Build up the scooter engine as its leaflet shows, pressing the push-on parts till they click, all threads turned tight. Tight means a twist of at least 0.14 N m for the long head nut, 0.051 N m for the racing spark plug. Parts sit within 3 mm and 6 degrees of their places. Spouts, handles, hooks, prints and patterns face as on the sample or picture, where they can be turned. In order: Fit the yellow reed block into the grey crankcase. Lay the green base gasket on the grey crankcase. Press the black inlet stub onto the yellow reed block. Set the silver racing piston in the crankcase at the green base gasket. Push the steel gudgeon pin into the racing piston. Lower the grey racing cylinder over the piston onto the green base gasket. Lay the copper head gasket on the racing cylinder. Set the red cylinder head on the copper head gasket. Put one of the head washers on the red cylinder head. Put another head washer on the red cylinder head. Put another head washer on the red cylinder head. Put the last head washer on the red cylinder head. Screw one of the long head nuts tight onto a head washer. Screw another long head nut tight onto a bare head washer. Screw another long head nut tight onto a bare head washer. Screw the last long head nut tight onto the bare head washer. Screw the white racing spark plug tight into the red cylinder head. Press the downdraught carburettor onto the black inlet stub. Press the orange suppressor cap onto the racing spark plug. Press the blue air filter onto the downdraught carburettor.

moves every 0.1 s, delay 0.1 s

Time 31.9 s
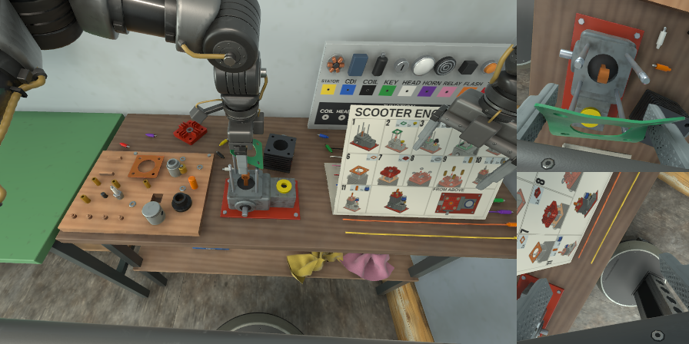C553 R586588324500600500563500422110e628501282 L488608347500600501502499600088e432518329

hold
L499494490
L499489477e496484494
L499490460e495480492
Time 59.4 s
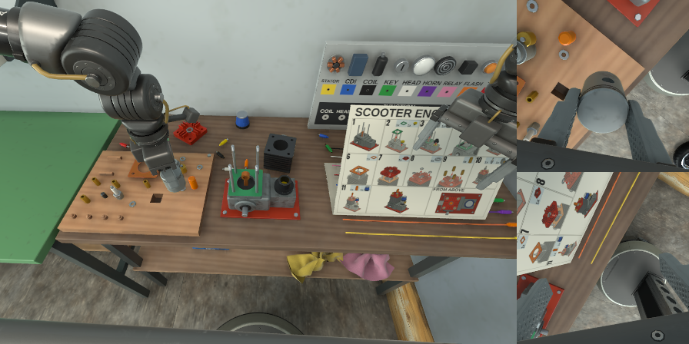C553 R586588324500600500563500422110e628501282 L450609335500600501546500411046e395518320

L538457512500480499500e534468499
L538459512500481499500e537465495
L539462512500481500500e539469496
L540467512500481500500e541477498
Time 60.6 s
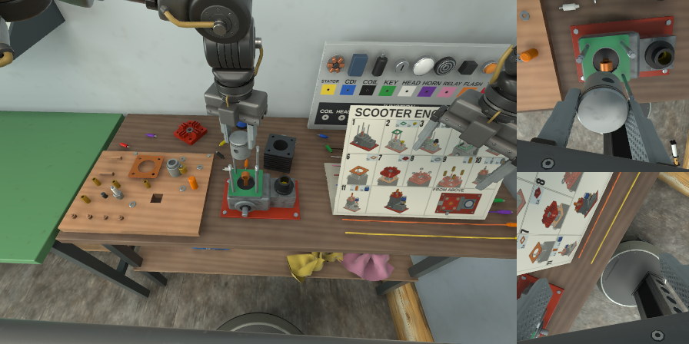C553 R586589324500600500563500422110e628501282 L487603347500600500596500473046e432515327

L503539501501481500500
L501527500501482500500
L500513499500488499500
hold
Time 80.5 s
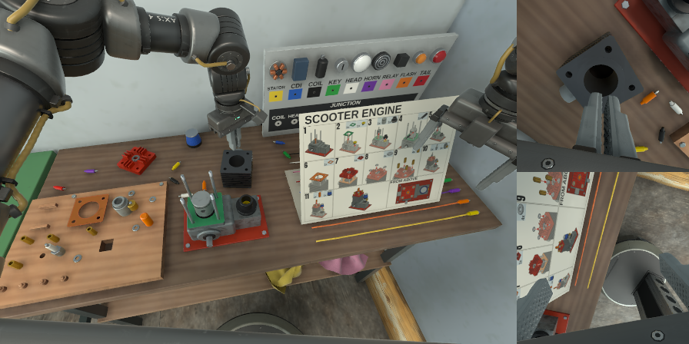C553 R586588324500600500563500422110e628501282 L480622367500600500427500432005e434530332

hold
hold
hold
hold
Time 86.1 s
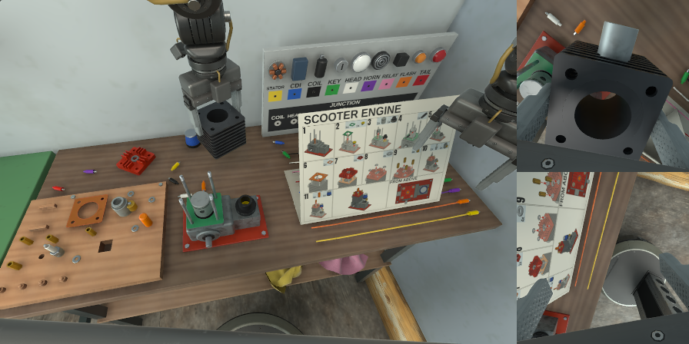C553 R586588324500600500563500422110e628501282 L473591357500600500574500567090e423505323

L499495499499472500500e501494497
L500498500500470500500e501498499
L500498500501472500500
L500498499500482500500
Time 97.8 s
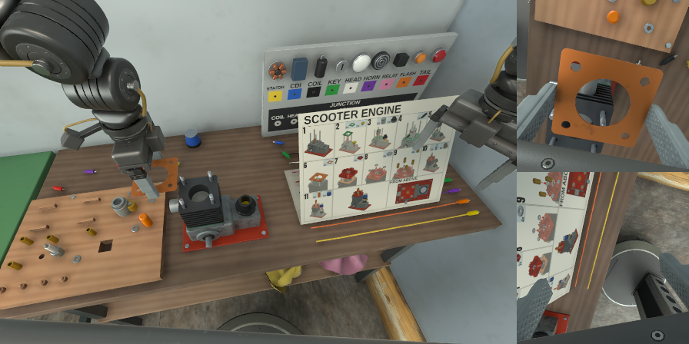C553 R586589324500600500563500422110e628501282 L447601327500600500481500598090e391511315

L543497497
L535510497
L520518499
L509519500
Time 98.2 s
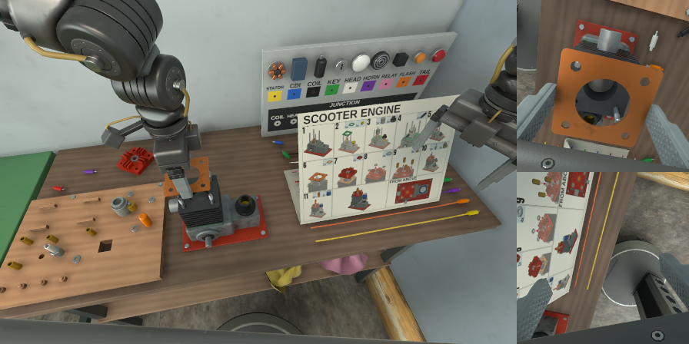C553 R586589324500600500563500422110e628501282 L461603326499600500481500598090e405511321

L502512500
hold
hold
hold
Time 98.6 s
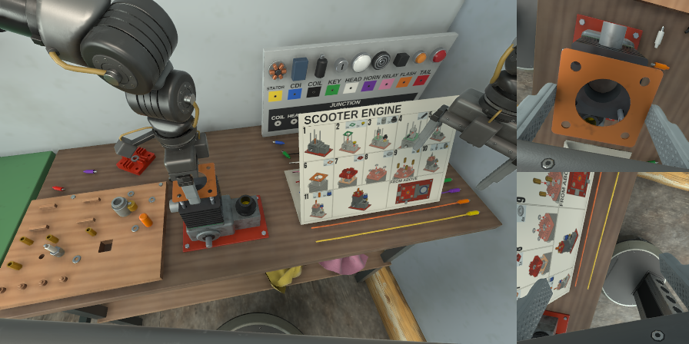C553 R586588324500600500563500422110e628501282 L462606326500600500481500598090e406513323

hold
L499502500
L499504500
L499506500
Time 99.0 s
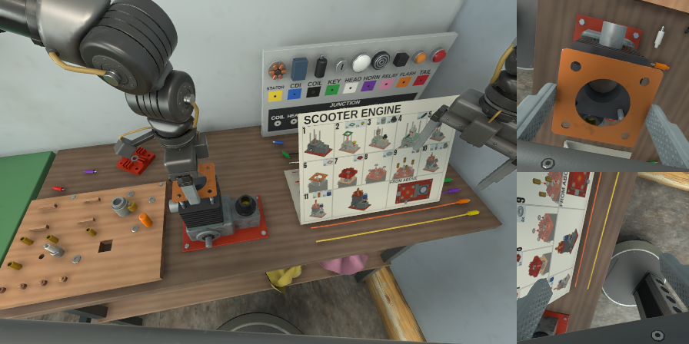C553 R586588324500600500563500422110e628501282 L462607326500600500481500598090e406514323

L500506500
L500507500
L500509500
L500513500
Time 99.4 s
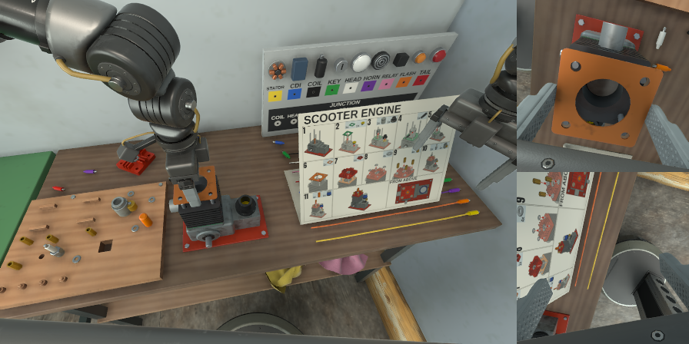C553 R586589324500600500563500422110e628501282 L462610326500600500481500598090e406516324

L500516500
L500516500
L500513500
L500507500e503501501
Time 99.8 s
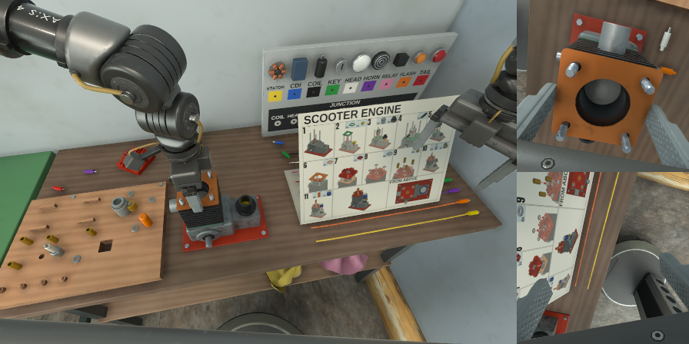C553 R586588324500600500563500422110e628501282 L462616326500600500481500598090e407521326

Le502498500
hold
hold
hold
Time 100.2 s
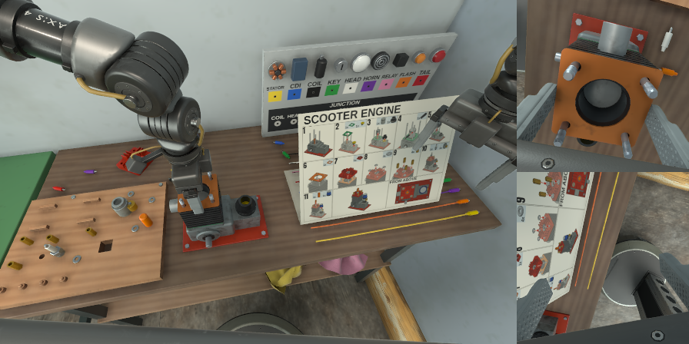C553 R586589324500600500563500422110e628501282 L462617326500600500481500598090e407521326

L499500500500500500510
L500500500500500500507
hold
L500500500
hold
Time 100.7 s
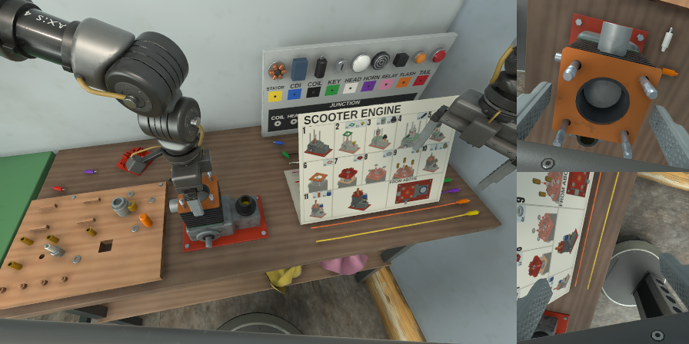C553 R586589324500600500563500422110e628501282 L462617326500600500481500598097e407521326

hold
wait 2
L500488499
L499475500500501500507
L497467503500502500500
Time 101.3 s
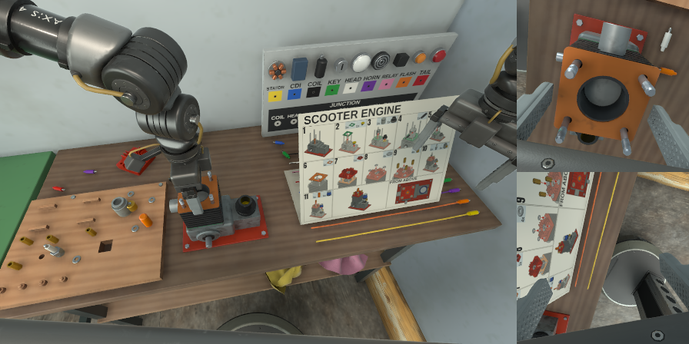C553 R586589324500600500563500422110e628501282 L462613326500600500481500598101e406518324

L491468507500504500500
L480481517500506500500
L468498527500508500500
L459513533500508500500e472513493
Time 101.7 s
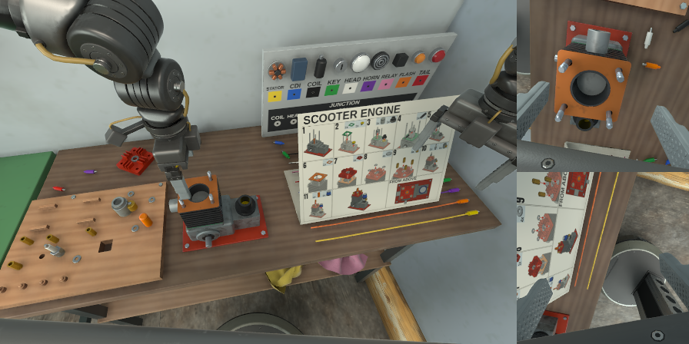C553 R586589324500600500563500422110e628501282 L455604332500600500489500599104e398514320

L457521536500508500500e472516494
L458524535500508500500e476519496
L458525535501508500500e480519497
L458526535501508501500
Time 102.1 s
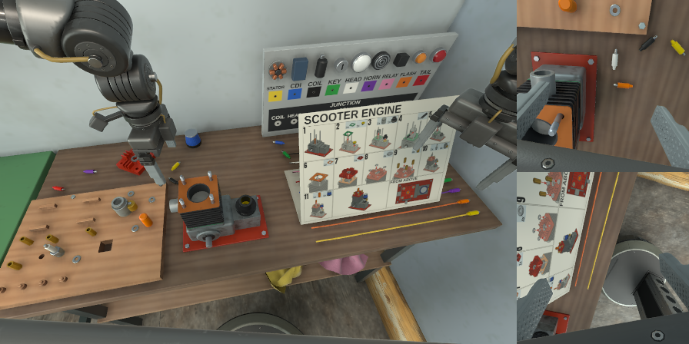C553 R586588324500600500563500422110e628501282 L437613346500600499501501600104e388521318

L458525535501508501500
L458526535500508500500
L458525535501508500500
L458525536501508500500e495523503
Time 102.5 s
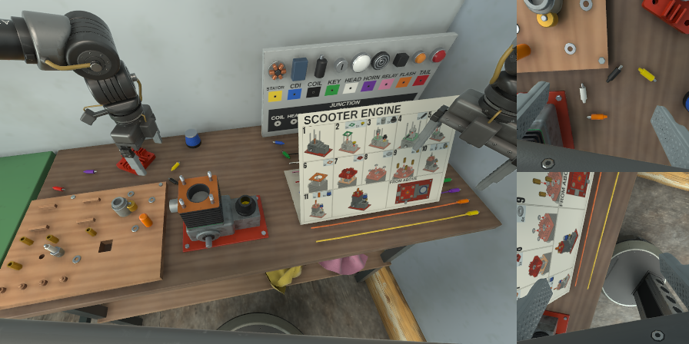C553 R586589324500600500563500422110e628501282 L420624360500600499512501599104e384528318

L458525535501508500500e499527506
L458526535501508500500e501530507
L460527535501508501500e509526510
L463529533501509501500e514529512
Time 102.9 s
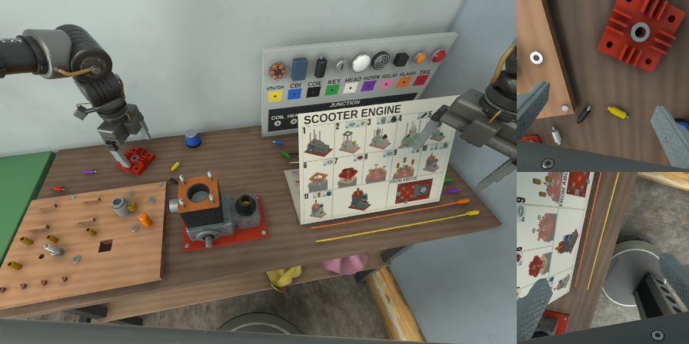C553 R586588324500600500563500422110e629501282 L403634374501600499523501597104e385539321

L467530530501509501500e517533514
L478528520501508500500
L488523511501507500500
L496514504501505501500
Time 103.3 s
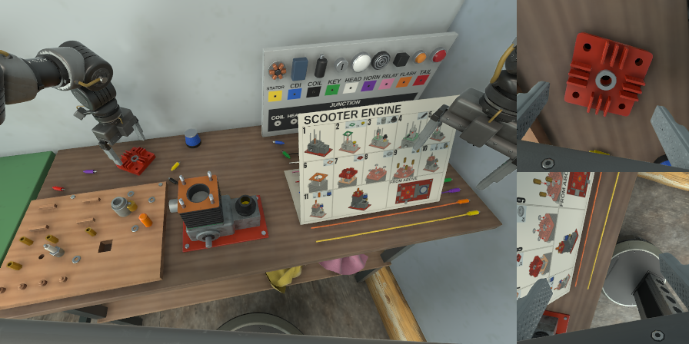C553 R586588324500600500563500422110e628501282 L393645382500600500534500594104e391550325

hold
hold
L500499500500500500500
hold
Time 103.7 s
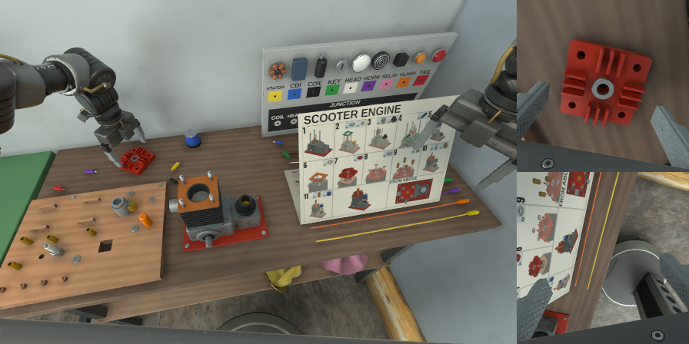C553 R586588324500600500563500422110e628501282 L393646383500600500536500593104e391551325

hold
L499507500
L498514500
L498520500
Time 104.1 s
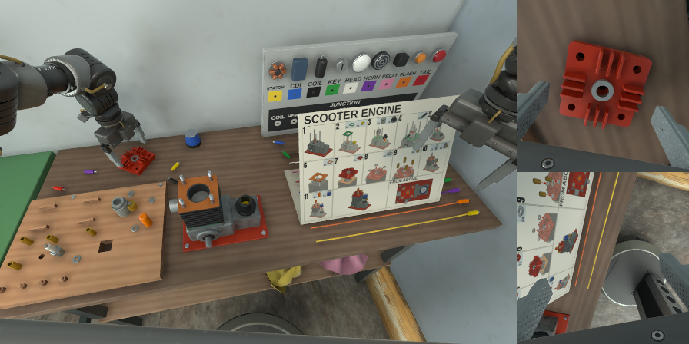C553 R586588324500600500563500422110e628501282 L392649383500600500536500593104e392553326

L499521501
L500518500
L500513500
L500507500
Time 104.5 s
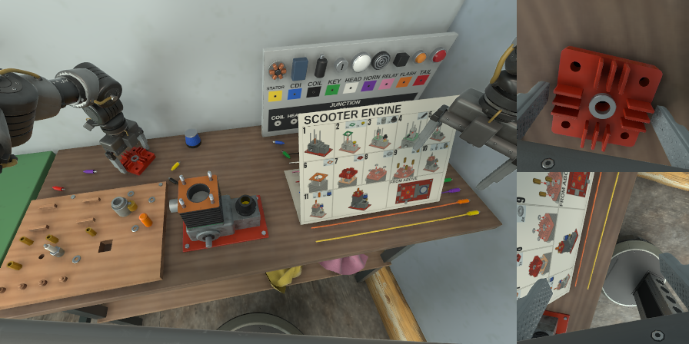C553 R586588324500600500563500422110e628501282 L392656383500600500537500593104e394559326

hold
hold
L499499500500500500474
hold
hold
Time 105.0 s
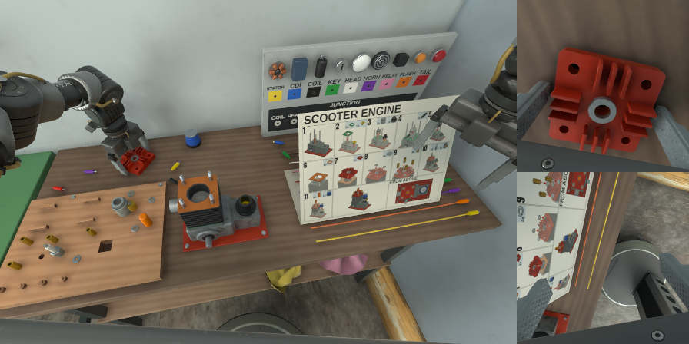C553 R586588324500600500563500422110e628501282 L392657383500600500537500593102e394559326

hold
hold
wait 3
L500488500
L502476499500501500500
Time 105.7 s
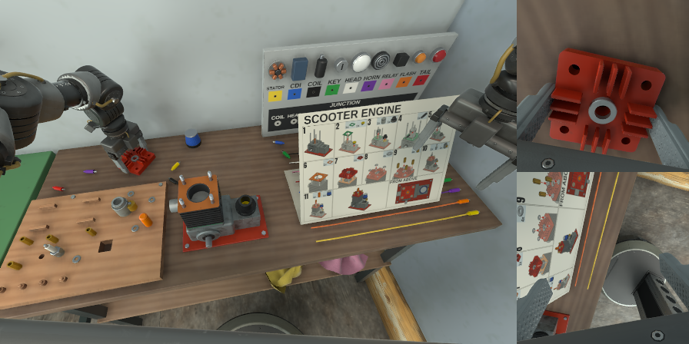C553 R586588324500600500563500422110e628501282 L392657383500600500537500593090e394558326

L509463494500505500500
L518458485500509500500
L528457477500512500500
L534461472500513499500
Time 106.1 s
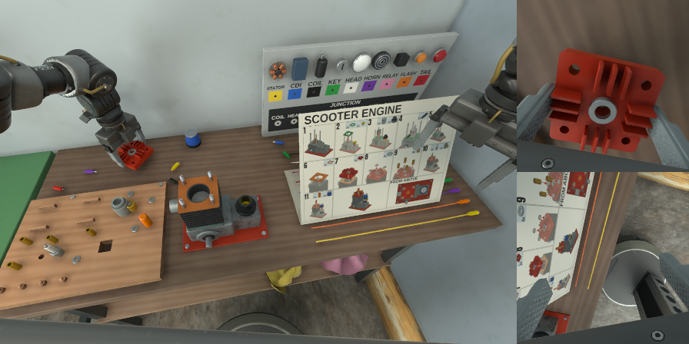C553 R586588324500600500563500422110e628501282 L396643379499600500544500590090e387545322

L537465469500514499500
L538466469500513500500
L538467468499513500500
L539466468499513500500
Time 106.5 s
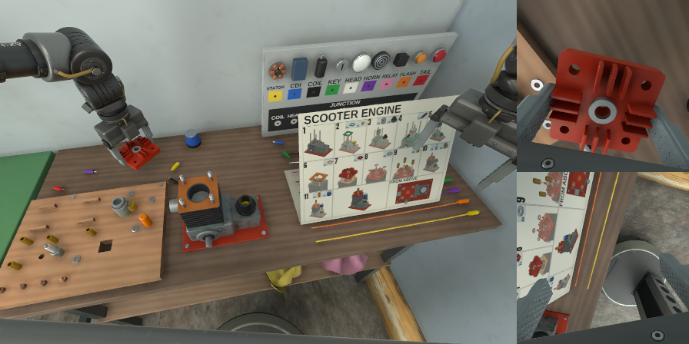C553 R586588324500600500563500422110e629501282 L411629367499600501560500580090e382535318

L538466468499513500500
L539466469500513500500e508471497
L539467469499513499500e512466497
L539467468499514499500e516467498
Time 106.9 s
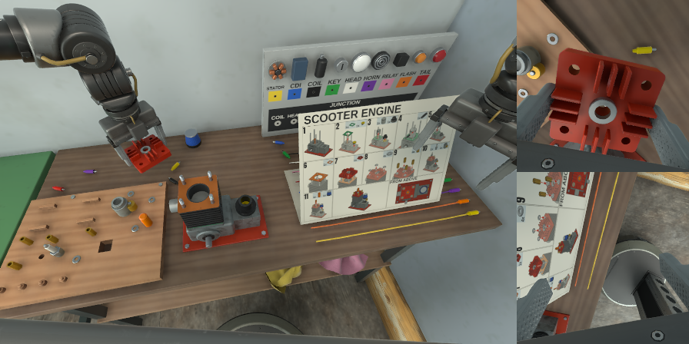C553 R586588324500600500563500422110e628501282 L426616355499600501573500568090e384524317

L539467468499514500500e516472499
L539467468500513500500e519473499
L539468468499513500500e523465496
L541470467499513499500e527466496
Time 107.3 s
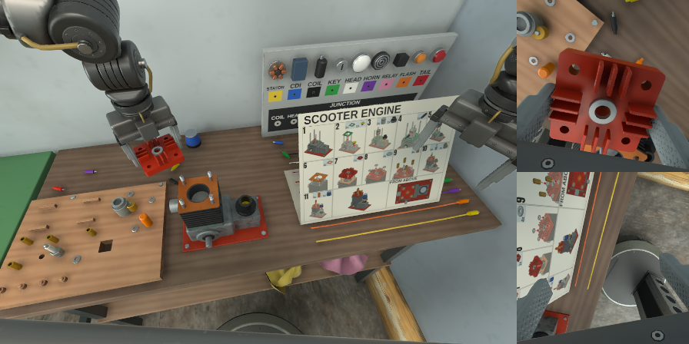C553 R586589324500600500563500422110e628501282 L442603342499600501585500553090e391512316

L540477467499513500500e528473499
L539486468500513500500e528483503
L531502474499513500500e525495507
L524515481499514499500e521504510
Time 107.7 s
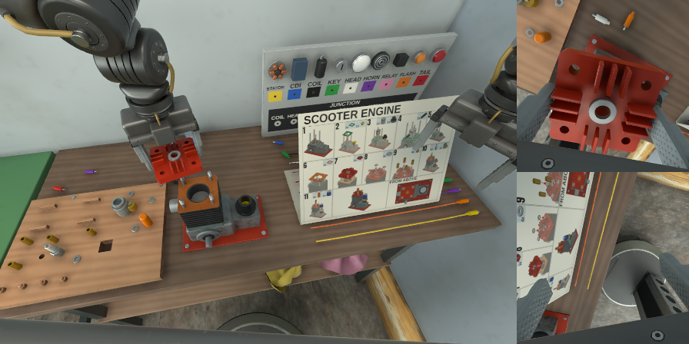C553 R586589324500600500563500422110e628501282 L457596330499600501593500537090e402505317

L513522489499513499500
L506520495500512500500
L501512498500508500500
L501503499
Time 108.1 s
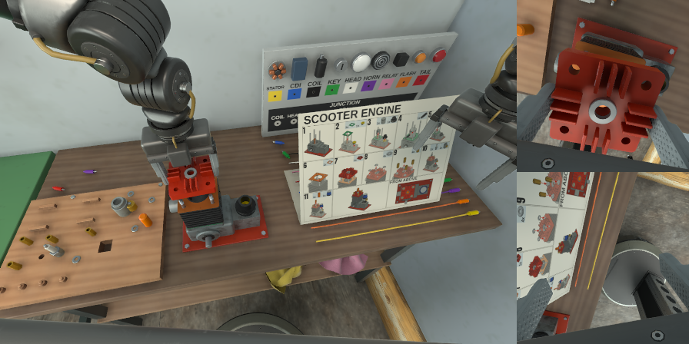C553 R586588324500600500563500422110e628501282 L462604326499600500598500520090e407509320

hold
hold
hold
L500501499
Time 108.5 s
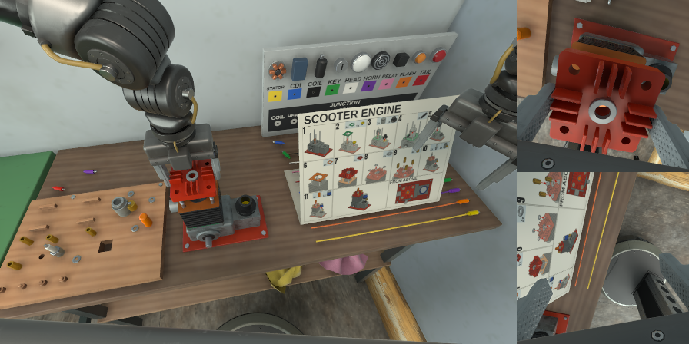C553 R586588324500600500563500422110e628501282 L462604326500600500598500519090e406509321

L499503499
L499505499
L500505499
L500506499
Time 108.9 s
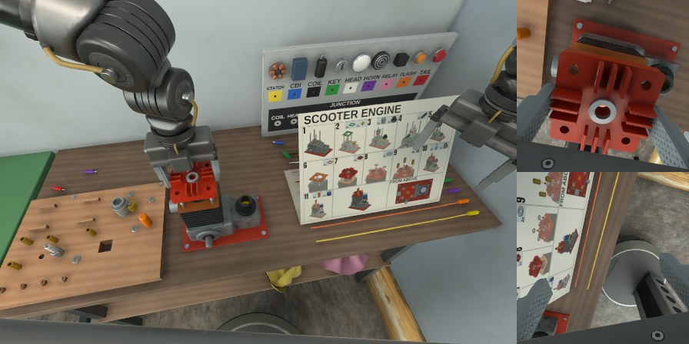C553 R586588324500600500563500422110e628501282 L462606326500600500598500519090e407510321

L500507500
L500510500
L500511500
L500507499
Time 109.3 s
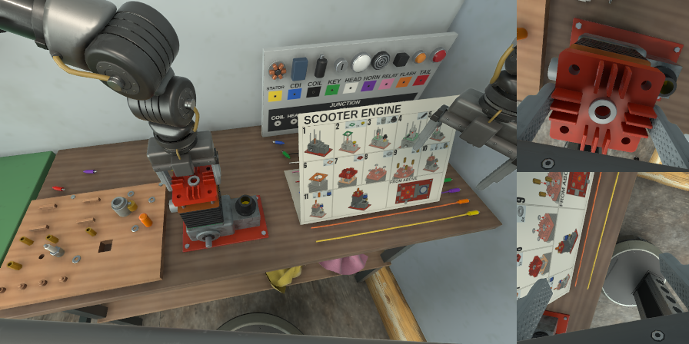C553 R586588324500600500563500422110e628501282 L462610326500600500598500519090e407514323

hold
hold
hold
hold
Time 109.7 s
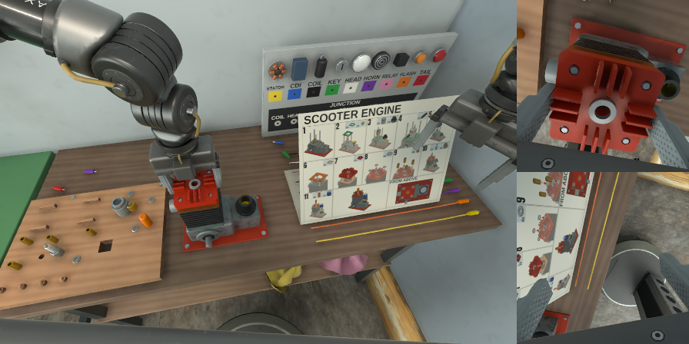C553 R586588324500600500563500422110e628501282 L462611326500600500598500519090e407514324

L500504500
L500508500
L500509500
L500507500
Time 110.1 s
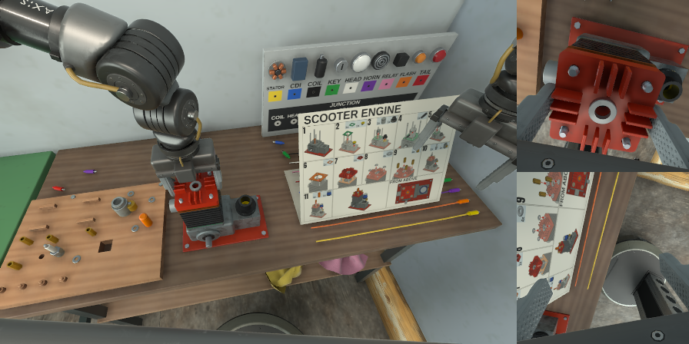C553 R586589324500600500563500422110e628501282 L462614326500600500598500519090e408516324

hold
L500501499
hold
hold
L500501500500500500510
